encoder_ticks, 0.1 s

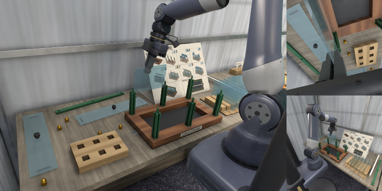R joints -10 23 87 18 68 93, 478 138 229, 0 30 -95, -100 1 0, 3. Torso joints 535. Base. Camera -154 569 504, 74 -49 -46, -53 -85 6
1938,2315,3033,2258,2820,3110,3,535,0,0,2048

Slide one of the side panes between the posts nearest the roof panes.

1937,2321,3041,2260,2807,3107,0,535,0,0,2048
